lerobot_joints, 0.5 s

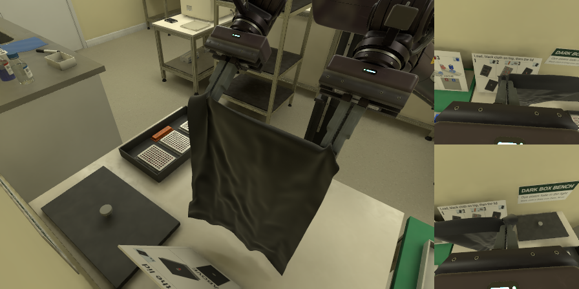R joints 22 18 -30 119 7 -85 28, 589 -109 431, 78 1 -63, 0 -100 -1, 3. L joints 24 17 -35 117 30 -85 8, 591 111 431, 77 -1 -63, -1 -100 0, 3. Torso joints 925. Base. Camera 902 143 671, -58 -45 -67, -62 79 0
{"right_j1.pos": 22.3, "right_j2.pos": 17.8, "right_j3.pos": -30.5, "right_j4.pos": 118.5, "right_j5.pos": 6.9, "right_j6.pos": -84.7, "right_j7.pos": 28.3, "right_grip.pos": 3, "left_j1.pos": 23.9, "left_j2.pos": 16.9, "left_j3.pos": -35.1, "left_j4.pos": 117.3, "left_j5.pos": 29.9, "left_j6.pos": -84.9, "left_j7.pos": 8.3, "left_grip.pos": 3, "t1.pos": 924.9, "forward.pos": 0.0, "left.pos": 0.0, "turn_left.pos": 0.0}

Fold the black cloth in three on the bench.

{"right_j1.pos": 13.2, "right_j2.pos": 21.1, "right_j3.pos": -32.3, "right_j4.pos": 122.7, "right_j5.pos": 8.3, "right_j6.pos": -86.1, "right_j7.pos": 29.9, "right_grip.pos": 0, "left_j1.pos": 16.1, "left_j2.pos": 21.9, "left_j3.pos": -38.9, "left_j4.pos": 121.6, "left_j5.pos": 32.2, "left_j6.pos": -86.2, "left_j7.pos": 11.6, "left_grip.pos": 5, "t1.pos": 924.9, "forward.pos": 0.0, "left.pos": 0.0, "turn_left.pos": 0.0}
